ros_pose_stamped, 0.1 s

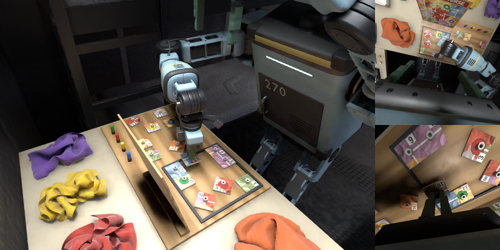R 456 -69 65, 0 0 -100, 34 94 0, 13. L 432 -19 478, 0 0 -100, 0 -100 0, 110. Base. Camera 786 416 637, -43 -67 -61, -84 54 1
right_pose: {position: {x: 0.4562, y: -0.0687, z: 0.0653}, orientation: {x: 0.173, y: 0.985, z: 0.002, w: 0.000}}
right_gripper: {position: 0.0125}
left_pose: {position: {x: 0.4317, y: -0.0189, z: 0.4784}, orientation: {x: 1.000, y: 0.000, z: -0.001, w: 0.000}}
left_gripper: {position: 0.1100}
base: {forward: 0.0000, left: 0.0000, turn_left: 0.000}

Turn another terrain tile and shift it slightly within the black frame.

right_pose: {position: {x: 0.4570, y: -0.0698, z: 0.0547}, orientation: {x: 0.122, y: 0.993, z: 0.003, w: 0.003}}
right_gripper: {position: 0.0068}
left_pose: {position: {x: 0.4316, y: -0.0190, z: 0.4787}, orientation: {x: 1.000, y: 0.000, z: 0.000, w: 0.000}}
base: {forward: 0.0001, left: 0.0000, turn_left: 0.000}
